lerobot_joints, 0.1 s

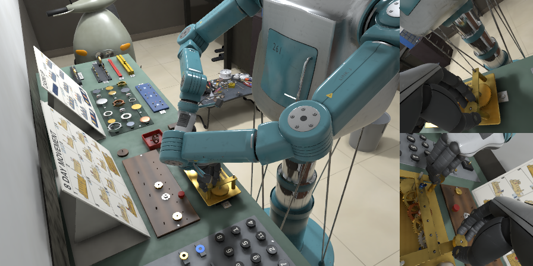R joints 46 36 -76 109 30 -56 37, 414 -69 82, 0 0 -100, 78 63 -1, 17, tips 14 30 124, 24 63 125, 7 62 125. L joints 65 14 -83 58 102 -88 -111, 414 76 82, 0 0 -100, 87 49 0, 18, tips 16 -30 124, 23 -63 125, 6 -63 125. Torso joints 433. Base. Camera 692 640 717, -34 -73 -59, -89 45 -4
{"right_j1.pos": 46.4, "right_j2.pos": 36.0, "right_j3.pos": -76.0, "right_j4.pos": 108.6, "right_j5.pos": 29.6, "right_j6.pos": -56.3, "right_j7.pos": 36.8, "right_grip.pos": 18, "right_thumb_x.pos": 14.4, "right_thumb_y.pos": 30.2, "right_thumb_z.pos": 123.9, "right_index_x.pos": 23.7, "right_index_y.pos": 62.6, "right_index_z.pos": 125.2, "right_middle_x.pos": 6.6, "right_middle_y.pos": 62.4, "right_middle_z.pos": 124.7, "left_j1.pos": 64.8, "left_j2.pos": 13.9, "left_j3.pos": -82.6, "left_j4.pos": 57.5, "left_j5.pos": 102.2, "left_j6.pos": -87.7, "left_j7.pos": -110.9, "left_grip.pos": 18, "left_thumb_x.pos": 15.8, "left_thumb_y.pos": -30.3, "left_thumb_z.pos": 124.1, "left_index_x.pos": 23.5, "left_index_y.pos": -62.7, "left_index_z.pos": 125.0, "left_middle_x.pos": 6.3, "left_middle_y.pos": -63.1, "left_middle_z.pos": 124.6, "t1.pos": 432.5, "forward.pos": 0.0, "left.pos": 0.0, "turn_left.pos": 0.0}

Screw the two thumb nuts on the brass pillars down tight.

{"right_j1.pos": 38.7, "right_j2.pos": 28.7, "right_j3.pos": -70.5, "right_j4.pos": 110.6, "right_j5.pos": 11.3, "right_j6.pos": -77.0, "right_j7.pos": 62.2, "right_grip.pos": 2, "right_thumb_x.pos": 16.6, "right_thumb_y.pos": 40.4, "right_thumb_z.pos": 121.3, "right_index_x.pos": 23.0, "right_index_y.pos": 58.1, "right_index_z.pos": 123.6, "right_middle_x.pos": 6.4, "right_middle_y.pos": 58.8, "right_middle_z.pos": 123.5, "left_j1.pos": 69.3, "left_j2.pos": 3.5, "left_j3.pos": -91.3, "left_j4.pos": 46.0, "left_j5.pos": 101.1, "left_j6.pos": -97.9, "left_j7.pos": -134.4, "left_grip.pos": 3, "left_thumb_x.pos": 15.4, "left_thumb_y.pos": -40.8, "left_thumb_z.pos": 121.2, "left_index_x.pos": 22.5, "left_index_y.pos": -56.7, "left_index_z.pos": 123.2, "left_middle_x.pos": 6.3, "left_middle_y.pos": -60.5, "left_middle_z.pos": 122.9, "t1.pos": 432.3, "forward.pos": 0.0, "left.pos": 0.0, "turn_left.pos": 0.0}
